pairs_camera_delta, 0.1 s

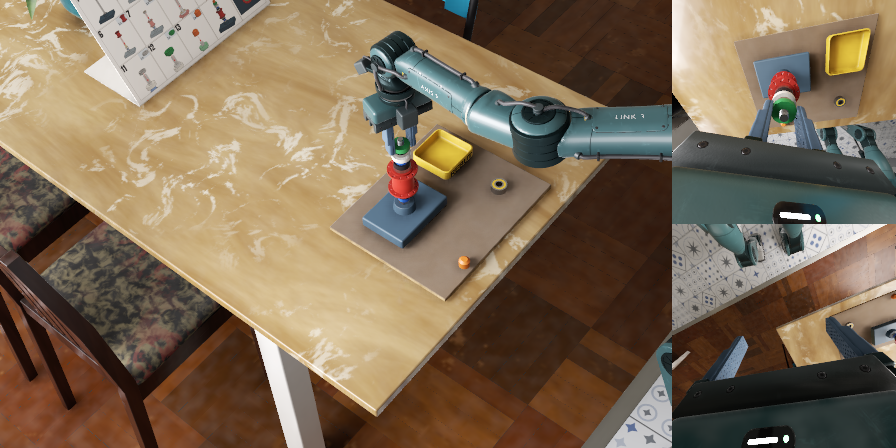R 617 -301 1723, 9 62 78, -79 52 -32, 110. L 115 -144 1852, 10 63 77, 89 -41 21, 30. Camera 1573, -9 -62 -78

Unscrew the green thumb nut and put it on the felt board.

R: position x=+0 y=+0 z=+0 | L: position x=+0 y=+0 z=+0 rotation rx=-0.5 ry=-0.1 rz=+0.1 grip=+13
